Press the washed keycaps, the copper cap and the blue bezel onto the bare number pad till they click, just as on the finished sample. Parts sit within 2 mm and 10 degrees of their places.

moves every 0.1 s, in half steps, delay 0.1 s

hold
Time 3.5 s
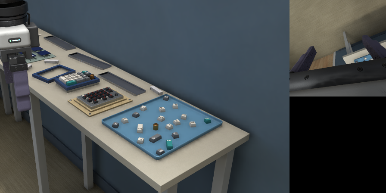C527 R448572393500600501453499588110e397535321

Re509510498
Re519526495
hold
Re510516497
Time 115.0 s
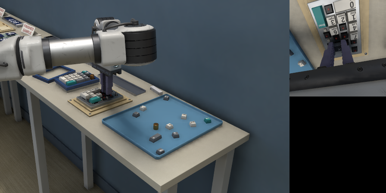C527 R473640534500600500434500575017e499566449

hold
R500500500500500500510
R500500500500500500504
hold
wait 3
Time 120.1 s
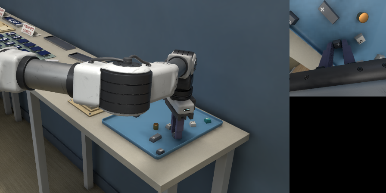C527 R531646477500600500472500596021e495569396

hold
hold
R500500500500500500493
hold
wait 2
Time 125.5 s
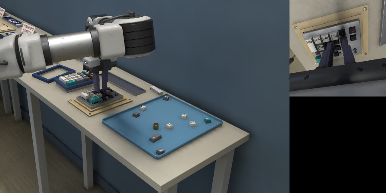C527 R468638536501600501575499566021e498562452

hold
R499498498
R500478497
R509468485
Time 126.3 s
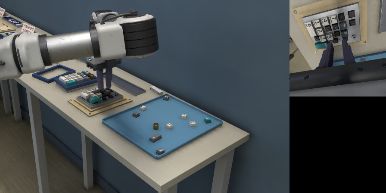C527 R476632524500600500575500566021e500559437

R574500383
R572500384500498500500
R574500383
R572500384
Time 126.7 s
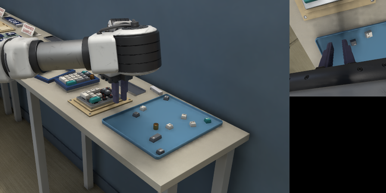C527 R490632500500600501574500567021e498558411

R572500384
R572502384498498501500
R572504384
R572514387
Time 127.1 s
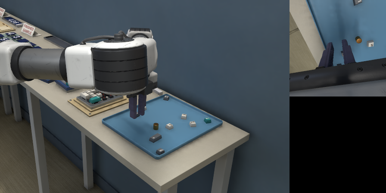C527 R505633476499600500573500568021e490557388

R568526392
R557534411
R543534434500498500500
R527524459
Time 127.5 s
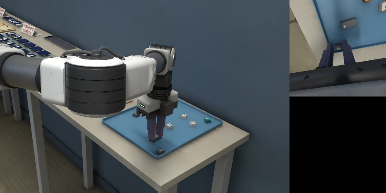C527 R516638458499600500573500568021e483560376

R515514476
R505506491
hold
hold
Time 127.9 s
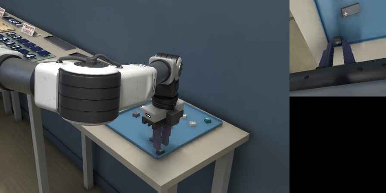C527 R518640455499600500573500568021e482561374

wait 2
R501512502499500498500
R500526503
R500530503
R501524502
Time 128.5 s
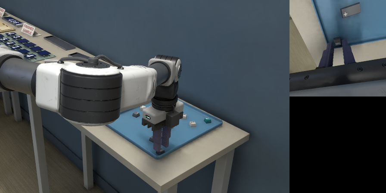C527 R518644455500600499573500568021e483562375

R500516500
hold
hold
R502500499
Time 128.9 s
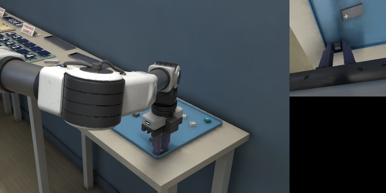C527 R518646455500600499573500568021e483563375

hold
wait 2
R500500500502500499493
hold
hold
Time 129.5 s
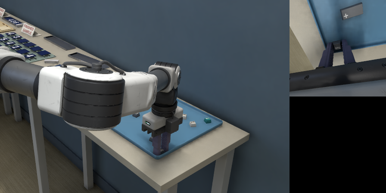C527 R518646455501600500573500568021e483564375

hold
hold
hold
R498490501
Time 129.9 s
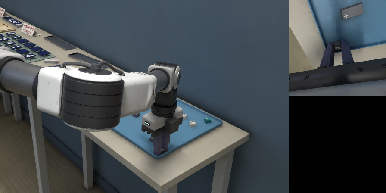C527 R518646455501600500573499568017e483564375

R500470500500500500496e497490500
R495448506500496500500e496482498
R489436519498490501500e503470510
R477442548500476500500e515470526
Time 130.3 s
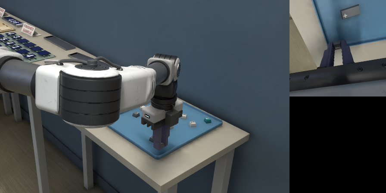C527 R517637457501600500571500570017e482560375

R461462580500460500500e532482551
R450482602500448500500e544498570
R446494610500444500500
R446498610500444500500
